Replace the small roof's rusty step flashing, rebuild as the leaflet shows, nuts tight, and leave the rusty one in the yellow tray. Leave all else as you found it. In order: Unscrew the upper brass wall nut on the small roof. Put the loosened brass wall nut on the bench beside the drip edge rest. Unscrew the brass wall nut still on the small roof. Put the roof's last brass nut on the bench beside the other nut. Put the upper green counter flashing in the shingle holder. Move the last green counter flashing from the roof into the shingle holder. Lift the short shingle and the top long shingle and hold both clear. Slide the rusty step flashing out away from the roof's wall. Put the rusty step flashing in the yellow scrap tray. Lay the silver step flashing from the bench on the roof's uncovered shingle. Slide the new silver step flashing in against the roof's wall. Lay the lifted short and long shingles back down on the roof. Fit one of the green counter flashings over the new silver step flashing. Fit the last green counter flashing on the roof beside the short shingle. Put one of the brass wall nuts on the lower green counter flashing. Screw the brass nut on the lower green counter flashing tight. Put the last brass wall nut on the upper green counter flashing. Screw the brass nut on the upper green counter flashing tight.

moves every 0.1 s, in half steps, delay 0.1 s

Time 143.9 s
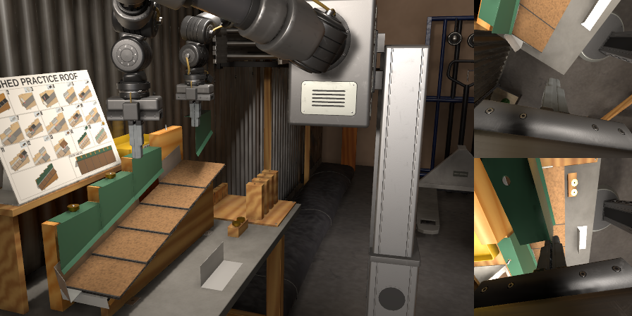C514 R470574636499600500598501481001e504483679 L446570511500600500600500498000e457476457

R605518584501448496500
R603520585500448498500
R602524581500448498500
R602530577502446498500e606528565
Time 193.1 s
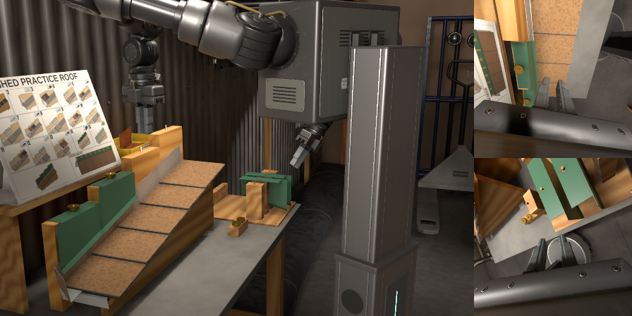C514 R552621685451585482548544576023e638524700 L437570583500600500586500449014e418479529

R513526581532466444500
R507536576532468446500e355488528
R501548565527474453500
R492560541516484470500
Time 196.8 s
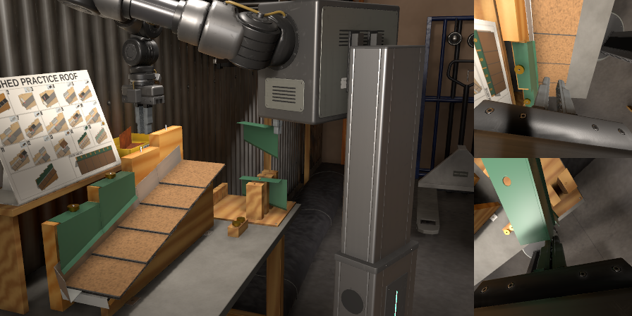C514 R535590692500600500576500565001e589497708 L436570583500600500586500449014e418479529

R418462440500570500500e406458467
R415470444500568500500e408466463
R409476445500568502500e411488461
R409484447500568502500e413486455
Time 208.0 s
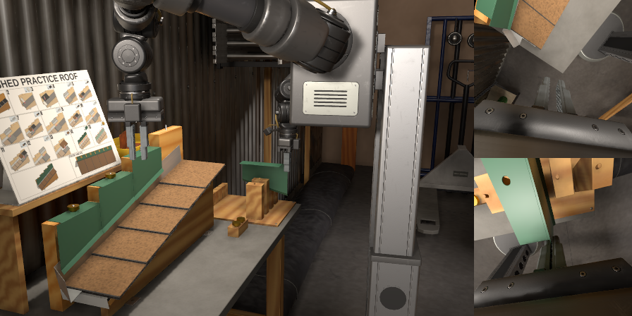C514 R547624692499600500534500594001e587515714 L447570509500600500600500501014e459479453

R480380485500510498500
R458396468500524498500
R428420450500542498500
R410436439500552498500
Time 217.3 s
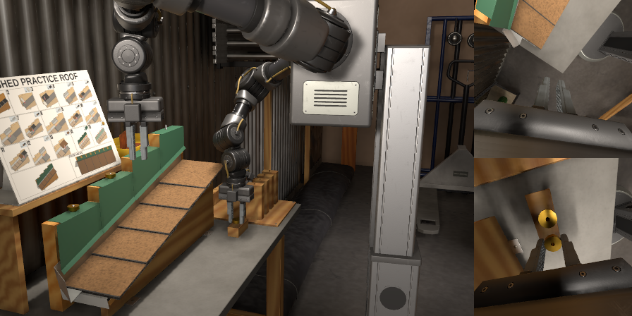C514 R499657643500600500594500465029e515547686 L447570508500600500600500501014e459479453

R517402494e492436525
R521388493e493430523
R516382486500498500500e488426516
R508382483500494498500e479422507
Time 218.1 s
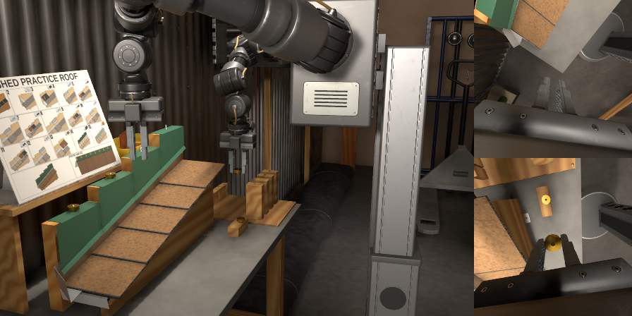C514 R500610635499600500596500472029e508517690 L447570509500600500600500501014e459479453

R439404457500476498500e462416456
R429410460500472500500e468418453
R416422464500466500500e472412452
R403434470500458500500e475426448
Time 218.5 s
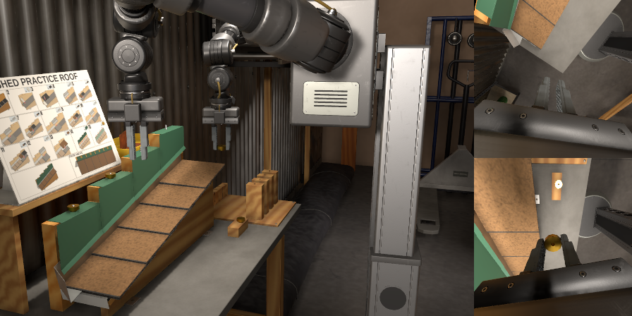C514 R486589627500600500600500492029e500498681 L447570508500600500600500501014e459479453

R392452477500454500500e475454450
R385468482500452502500e473476450
R379478485500450502500e468484441
R378486489500448502500e465488430
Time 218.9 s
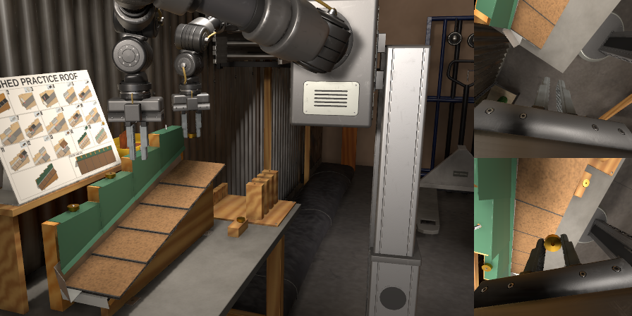C514 R462580622501600500596499527029e494486670 L447570508500600500600500501014e459479453

R380492491500450502500
R384498494500452502500
R403518500500466502500
R430538508502482502500
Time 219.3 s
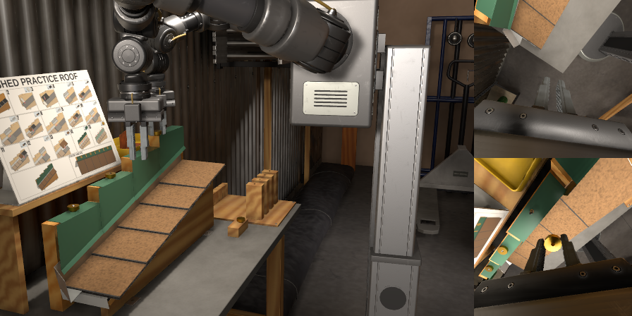C514 R436578620501600499581500559029e486485653 L447570508500600500600500501014e459479453

R456540512502492502500
R479528509
R493516507
hold
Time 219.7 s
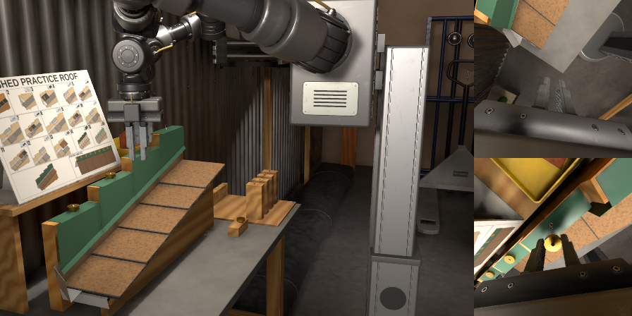C514 R427585622500600500577500564029e481492644 L447570509500600500600500501014e459479453

hold
hold
R495500507
R490500515
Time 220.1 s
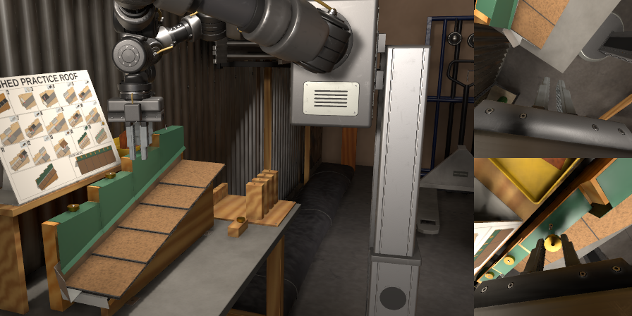C514 R427585622500600500577500564029e481493644 L447570508500600500600500501014e459479453

R488506516
R488510516
R493512509
R498514502
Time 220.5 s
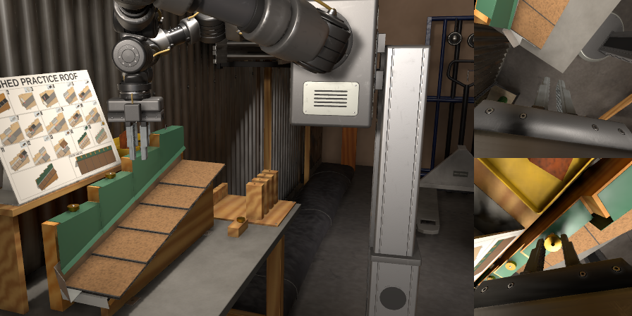C514 R425587625500600500577500564029e481494643 L447570508500600500600500501014e459479453

hold
hold
hold
R502506500
R502510500
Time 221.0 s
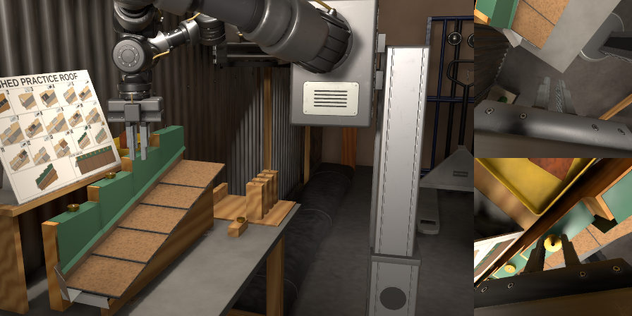C514 R425589625500600500577500564029e480496643 L447570508500600500600500501014e459479453

R500510500
R500508500500506500500
R500504500500538500500
R500502500500574500500
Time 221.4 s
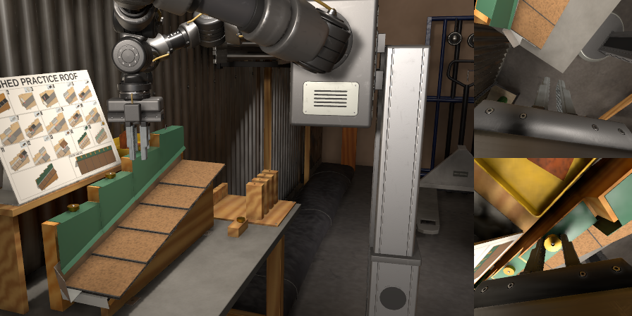C514 R425591625500600500578500562029e480497643 L447570508500600500600500501014e459479453

R500502500500588500500
R500502500500592500500
R500502500500594500500
R500502500500586500500e499506504
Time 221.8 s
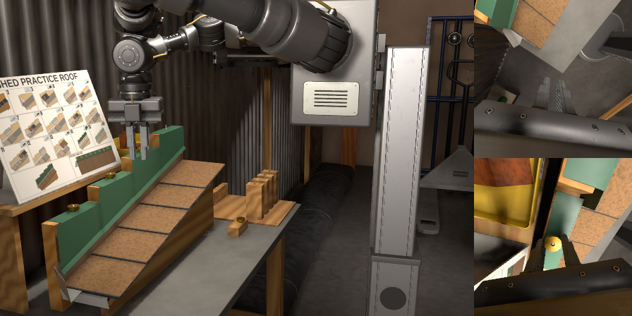C514 R425591625500600500600500506029e480502644 L447570508500600500600500501014e459479453

R500502500500552500500
R502502498500520500500
hold
hold
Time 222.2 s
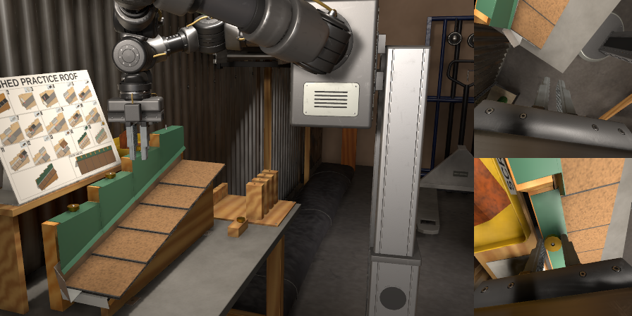C514 R425591625500600500594500465029e480503644 L447570508500600500600500501014e459479453

R500500500500500500500
hold
hold
hold
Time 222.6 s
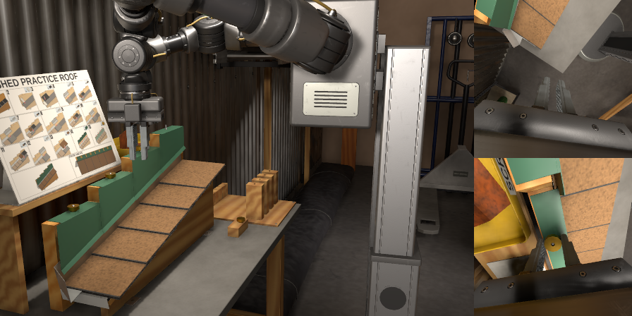C514 R425591625500600500594500465029e480503644 L447570508500600500600500501014e459479453

R500500500500500500510
R500500500500500500509
hold
hold
R502500500
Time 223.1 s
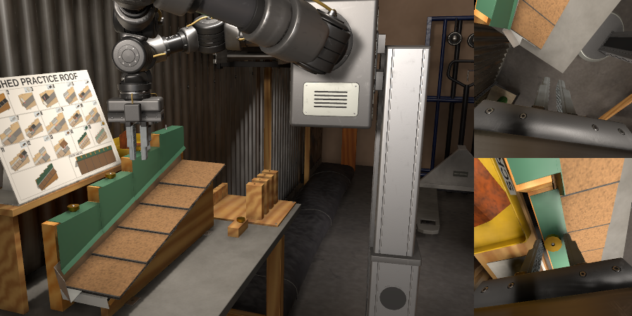C514 R424591625500600500594500465038e480503644 L447570508500600500600500501014e459479453

R506500499
R512500498
R515500508
R519500523
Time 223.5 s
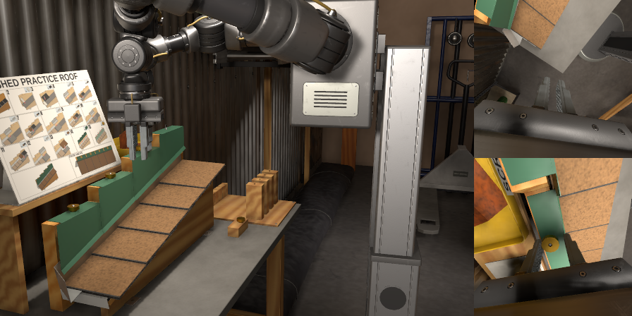C514 R426591625500600500594500465039e480503645 L447570508500600500600500501014e459479453

R531500523
R541500512
R546500492
R538498473e506488513
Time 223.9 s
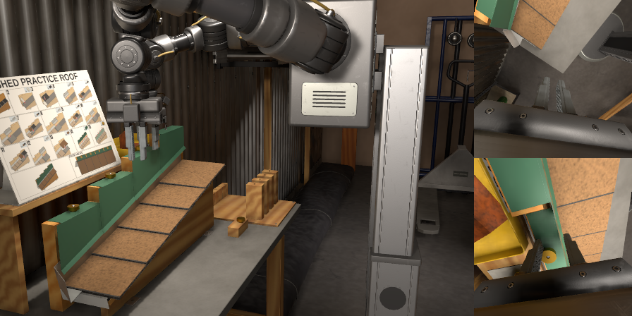C514 R431591629500600500593500464038e483502654 L446570509500600500600500501014e459479453

R519498466e497486490
R500500460e491490475
R486500458
R479500463
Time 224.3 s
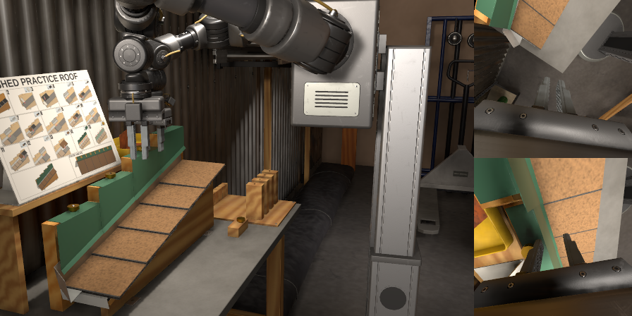C514 R435591622500600500593500464037e483500653 L447570508500600500600500501014e459479453

R471500478
R463500493500498502500
R460500511
R466500524
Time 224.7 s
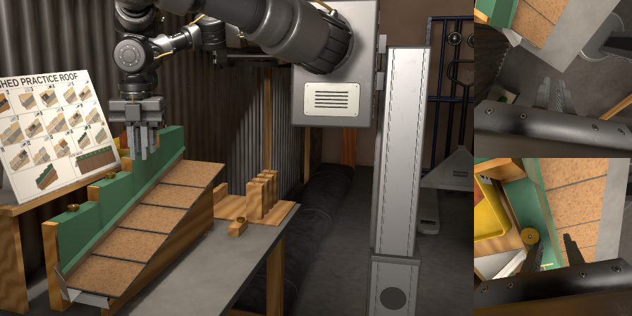C514 R429591618500600500594500465037e480501645 L447570508500600500600500501014e459479453

R481502536
R500502544
R513500548
R524500544
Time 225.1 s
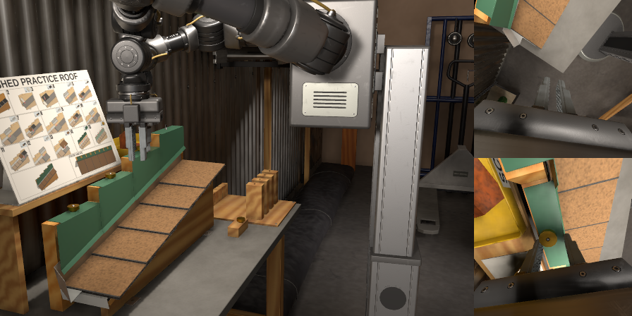C514 R425591624500600500594500466039e480501644 L446570508500600500600500501014e459479453

R532500529
R539500510
R542500490
R536498475
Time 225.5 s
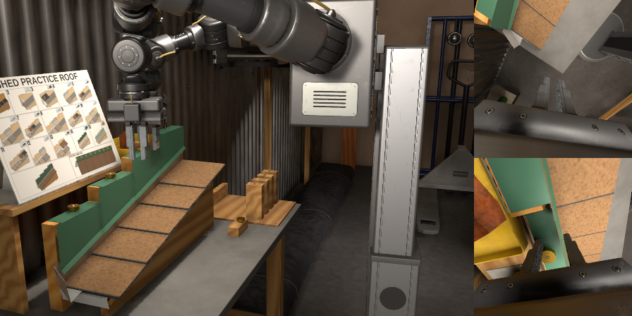C514 R431591629499600500594501465038e483500653 L447570509500600500600500501014e459479453

R519498466
R500498458
R484500453
R477500460
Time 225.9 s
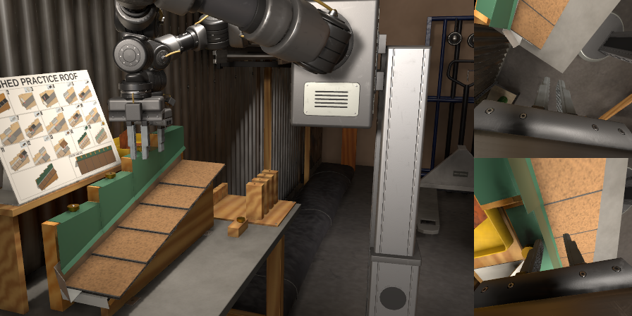C514 R435591622500600500594500465037e483500653 L447570509500600500600500501014e459479453

R471500476
R465500493
R462500511
R468500524
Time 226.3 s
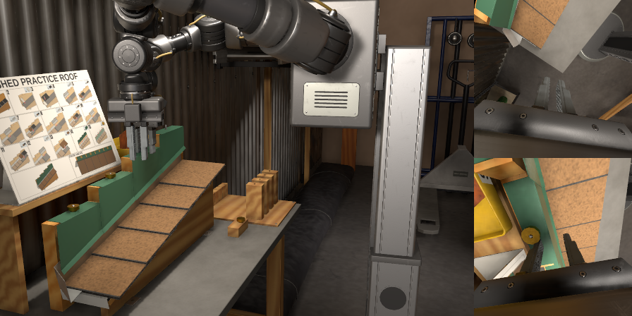C514 R429591618500600500594500465038e480501645 L447570508500600500600500501014e459479453

R483500534
R500500542e505492519
R516500547
R524500544
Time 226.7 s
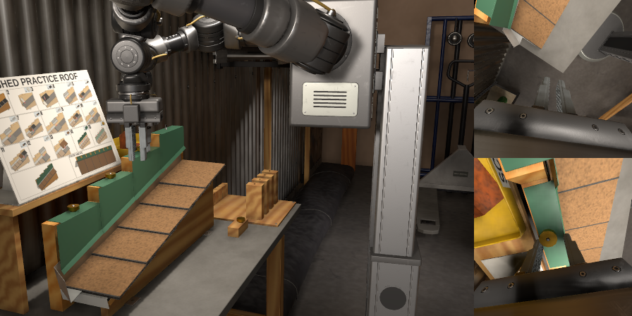C514 R425591622500600500594500466038e480502644 L447570508500600500600500501014e459479453

R532500529
R539498510
R542498488
R536498475
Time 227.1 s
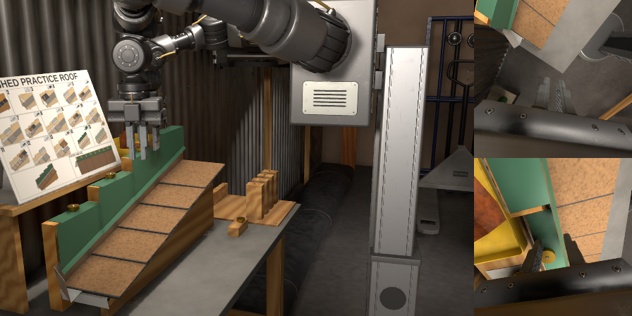C514 R431592629500600500594501465038e483500653 L447570509500600500600500501014e459479453

R519500466
R500500456 L501500496
R489500448
R483500445
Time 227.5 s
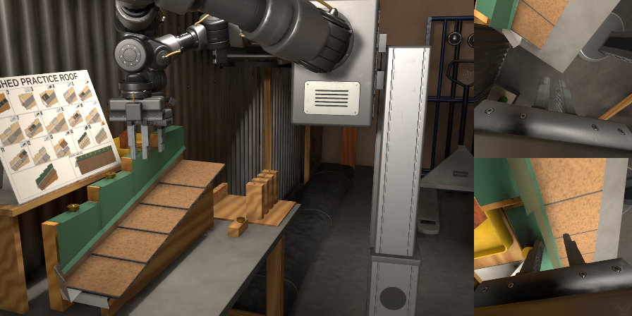C514 R435592622500600500594500465038e483500653 L448569509500600500600500501014e459479453

R475500464 L496502499
R459500490
R459500531
R467500562500498500500
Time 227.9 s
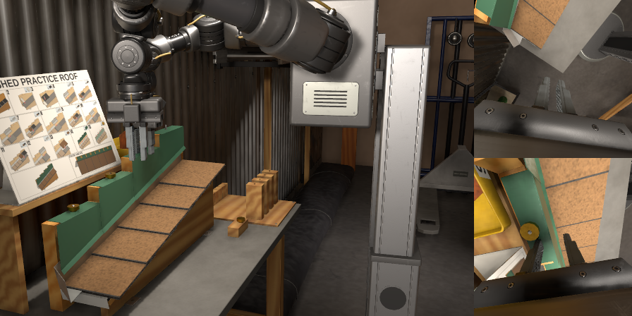C514 R428592616500600500594500465038e480501643 L447570508500600500600500501014e459479453

R482500556500468500500
R497500536502430500500
R503498508500408500500
R502498498500404500500
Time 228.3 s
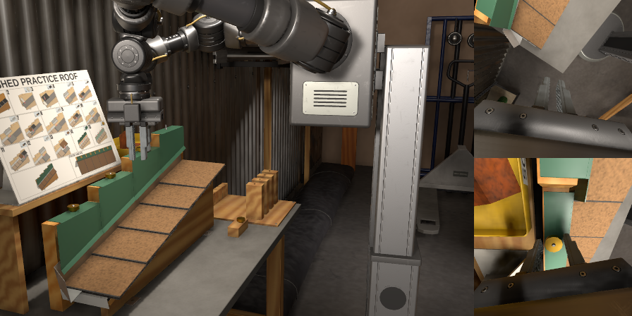C514 R424592626500600500600500499038e480501643 L447570509500600500600500501014e459479453

R501498496500402500500
R498500498500404500500e501490496
R500500500500436500500
R502500502500474500500
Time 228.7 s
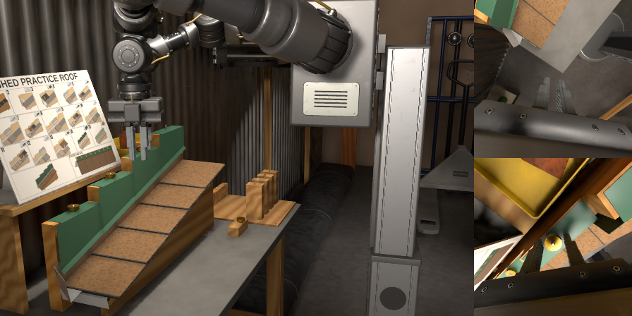C514 R425592625501600500577500564038e480498642 L447570508500600500600500501014e459479453

hold
hold
R500500498500502502462
hold
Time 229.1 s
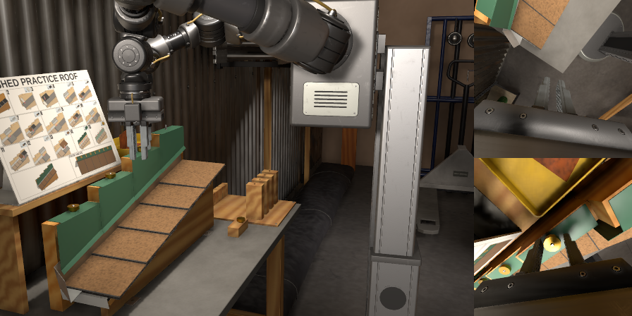C514 R425591626500600500574500568038e480497642 L447570509500600500600500501014e459479453

R500500500500500500500
hold
hold
R498500500500518500500
